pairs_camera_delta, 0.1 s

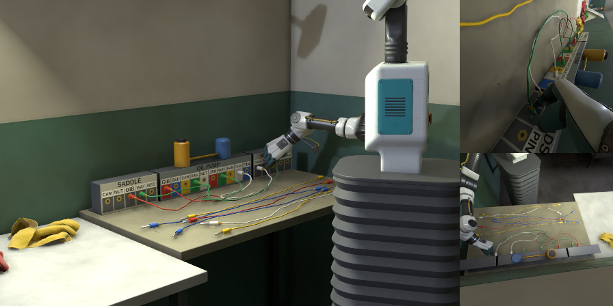R 163 49 2615, -37 59 72, -69 34 -63, 0, tips 16 37 124, 16 59 126, 7 45 63, -10 43 56, -22 41 51. Base. Camera 1442, -1 -98 -20

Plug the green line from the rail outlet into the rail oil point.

position x=-4 y=-4 z=+7 rotation rx=+0.5 ry=+0.0 rz=+0.0 thumb thumb_x=+5 thumb_y=+42 thumb_z=-24 index index_x=+10 index_y=-44 index_z=-29 middle middle_x=+0 middle_y=-1 middle_z=+0 ring ring_x=+0 ring_y=+0 ring_z=+0 little little_x=+0 little_y=+0 little_z=+0 | base forward=+0 left=+0 turn_left=+0.0
